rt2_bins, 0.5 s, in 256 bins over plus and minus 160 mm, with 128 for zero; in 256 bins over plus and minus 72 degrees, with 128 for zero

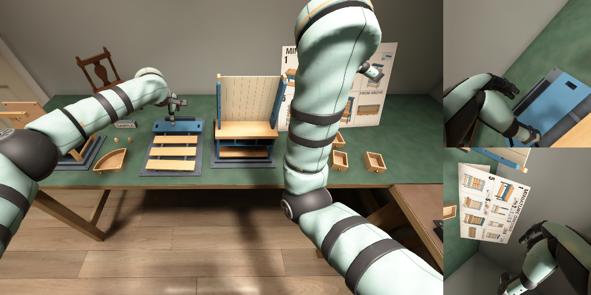R 527 -271 352, 8 -90 -42, 99 12 -6, 37, tips 13 5 94, 13 73 96, 5 36 62. L 722 164 83, 1 0 -100, -100 1 -1, 66, tips 13 0 105, 18 -79 105, 4 -79 105. Base. Camera 184 0 522, 66 -1 -75, -1 -100 0

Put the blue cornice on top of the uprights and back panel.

0 128 128 128 128 128 128 137 128 128 128 128 128 128 128 128 128 128 128 124 128 128 128 45 128 128 128 128 128 128 128 128 128 128 128 128
